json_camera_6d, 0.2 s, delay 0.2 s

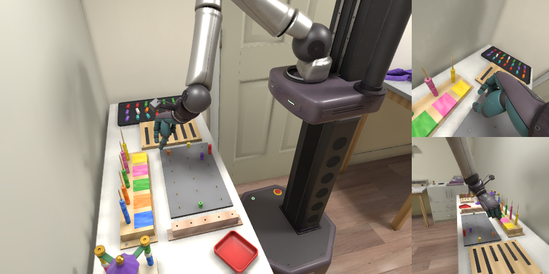R -153 18 867, -29 86 42, -50 -51 70, 12, tips 15 28 125, 15 66 126, 6 44 74, -10 40 66, -21 39 59. Base. Camera 611, -1 -81 -59
{"arm": {"position": [-0.153, 0.018, 0.867], "rotation": [-0.819, 0.003, -0.574, -0.496, -0.507, 0.705], "gripper": 0.012, "thumb": [0.015, 0.028, 0.125], "index": [0.015, 0.066, 0.126], "middle": [0.006, 0.044, 0.074], "ring": [-0.010, 0.040, 0.066], "little": [-0.021, 0.039, 0.059]}, "base": [0.000, 0.000, 0.000]}

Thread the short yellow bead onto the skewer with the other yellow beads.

{"arm": {"position": [-0.083, 0.004, 0.933], "rotation": [-0.827, 0.000, -0.563, -0.483, -0.511, 0.710], "gripper": 0.012, "thumb": [0.015, 0.027, 0.125], "index": [0.015, 0.066, 0.126], "middle": [0.006, 0.044, 0.074], "ring": [-0.010, 0.040, 0.066], "little": [-0.021, 0.039, 0.059]}, "base": [0.000, 0.000, 0.000]}
